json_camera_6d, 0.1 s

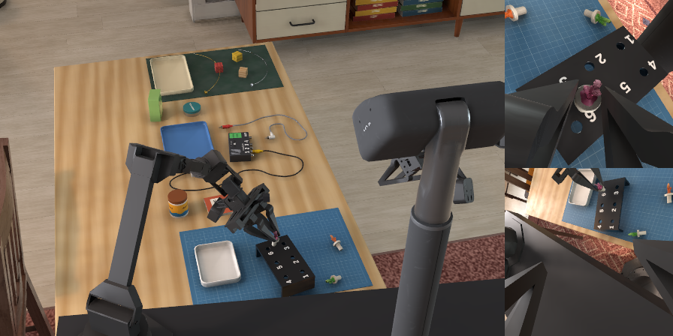R 283 27 1519, -67 50 55, 61 -5 79, 66. L 49 159 1757, 64 74 20, -44 56 -70, 19. Camera 2050, -1 -78 -63
{"right": {"position": [0.283, 0.027, 1.519], "rotation": [-0.423, -0.867, 0.264, 0.606, -0.054, 0.794], "gripper": 0.066}, "left": {"position": [0.049, 0.159, 1.757], "rotation": [0.629, -0.359, -0.690, -0.443, 0.564, -0.697], "gripper": 0.019}}

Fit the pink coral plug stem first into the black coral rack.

{"right": {"position": [0.283, 0.027, 1.519], "rotation": [-0.424, -0.866, 0.264, 0.606, -0.055, 0.794], "gripper": 0.066}, "left": {"position": [0.076, 0.165, 1.742], "rotation": [0.690, -0.233, -0.686, -0.494, 0.541, -0.681], "gripper": 0.009}}
